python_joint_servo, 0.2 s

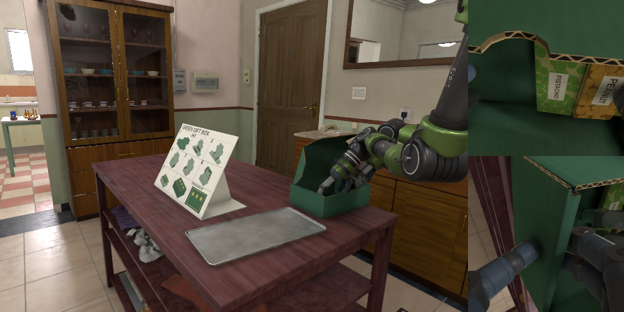R joints -8 -1 100 -12 -81 -81, 531 -117 68, 29 51 -81, -18 86 48, 8, tips 0 -14 145, 12 11 147, -12 11 146. L joints -36 11 81 -44 -97 -51, 542 19 49, 40 -3 -92, 3 100 -2, 115, tips 0 67 146, 12 -66 147, -12 -65 147. Torso joints 694. Base. Camera -118 848 431, 83 -51 -24, -53 -85 1
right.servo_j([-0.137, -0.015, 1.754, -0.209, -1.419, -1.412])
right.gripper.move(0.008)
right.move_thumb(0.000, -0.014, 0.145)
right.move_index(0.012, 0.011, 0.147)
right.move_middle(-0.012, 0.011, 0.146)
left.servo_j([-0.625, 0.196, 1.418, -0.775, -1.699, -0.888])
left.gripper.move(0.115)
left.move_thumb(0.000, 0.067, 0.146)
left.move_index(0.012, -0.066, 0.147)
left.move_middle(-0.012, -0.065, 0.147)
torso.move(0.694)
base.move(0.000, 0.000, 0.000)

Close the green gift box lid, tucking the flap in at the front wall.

right.servo_j([-0.135, -0.015, 1.755, -0.207, -1.419, -1.414])
right.gripper.move(0.000)
right.move_thumb(0.000, -0.005, 0.142)
right.move_index(0.012, 0.004, 0.144)
right.move_middle(-0.012, 0.004, 0.144)
left.servo_j([-0.617, 0.199, 1.428, -0.760, -1.707, -0.907])
left.gripper.move(0.112)
left.move_thumb(0.000, 0.064, 0.147)
left.move_index(0.012, -0.065, 0.147)
